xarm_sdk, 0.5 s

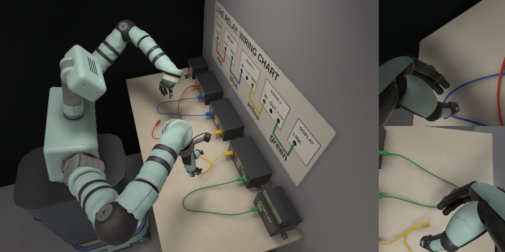R 499 -271 194, 58 38 -72, -37 -66 -65, 46, tips 13 10 104, 17 69 105, 4 69 105. L 490 195 111, 9 -5 -99, 42 -90 8, 24, tips 13 -21 105, 18 -58 105, 3 -58 105. Base. Camera 335 -695 926, 18 62 -76, 96 -29 -1
right.set_servo_cartesian([499.5, -271.3, 193.8, -138.2, -13.9, -41.5])
right.set_gripper_position(488)
right.move_thumb(12.9, 9.9, 104.4)
right.move_index(17.3, 68.8, 105.4)
right.move_middle(3.7, 68.8, 105.1)
left.set_servo_cartesian([490.3, 194.6, 110.7, 175.1, -3.4, 25.2])
left.set_gripper_position(251)
left.move_thumb(12.7, -21.2, 104.6)
left.move_index(17.8, -57.6, 105.3)
left.move_middle(3.4, -57.7, 105.0)
base.move(0.0, 0.0, 0.0)

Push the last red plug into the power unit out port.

right.set_servo_cartesian([499.5, -271.7, 193.6, -138.3, -13.9, -41.5])
right.set_gripper_position(494)
right.move_thumb(13.0, 9.4, 104.6)
right.move_middle(3.7, 68.9, 105.1)
left.set_servo_cartesian([416.0, 122.3, 99.3, 181.4, -3.4, 43.1])
left.set_gripper_position(256)
left.move_thumb(12.7, -21.3, 104.6)
left.move_index(17.9, -57.9, 105.3)
left.move_middle(3.4, -57.8, 104.9)
